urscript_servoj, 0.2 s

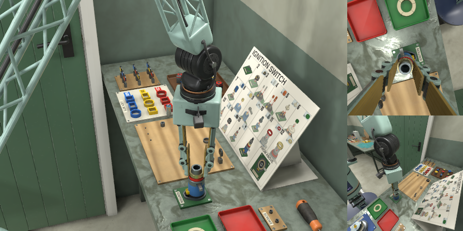R joints -25 35 123 0 21 140, 597 269 105, 0 0 -100, -91 42 0, 39. Torso joints 162. Base. Camera 267 -676 938, 23 80 -55, 96 -28 -2
servoj([-0.4424, 0.6195, 2.1492, 0.0050, 0.3713, 2.4463])
rq_move(198)
set_torso([0.162])
set_base([0.000, 0.000, 0.0000])

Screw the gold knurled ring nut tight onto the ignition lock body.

servoj([-0.4427, 0.6208, 2.1498, 0.0038, 0.3690, 2.7748])
rq_move(204)
